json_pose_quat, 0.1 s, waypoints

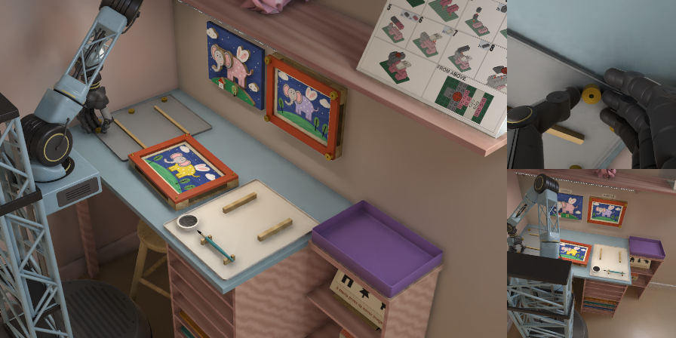R 442 425 28, 0 0 -100, -37 93 0, 28, tips 0 -27 176, 30 24 178, 0 24 178, -30 24 178. Base. Camera -567 -1776 1482, 52 63 -58, 77 -64 0
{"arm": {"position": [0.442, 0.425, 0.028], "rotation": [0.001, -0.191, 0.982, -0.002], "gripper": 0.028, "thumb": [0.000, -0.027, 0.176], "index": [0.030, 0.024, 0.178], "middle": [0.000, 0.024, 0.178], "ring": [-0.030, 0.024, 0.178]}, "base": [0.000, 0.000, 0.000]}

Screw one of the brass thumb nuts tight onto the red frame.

{"arm": {"position": [0.442, 0.425, 0.027], "rotation": [0.000, -0.189, 0.982, -0.002], "gripper": 0.023, "thumb": [0.000, -0.024, 0.176], "index": [0.030, 0.023, 0.178], "middle": [0.000, 0.023, 0.178], "ring": [-0.030, 0.021, 0.178]}, "base": [0.001, 0.000, 0.001]}
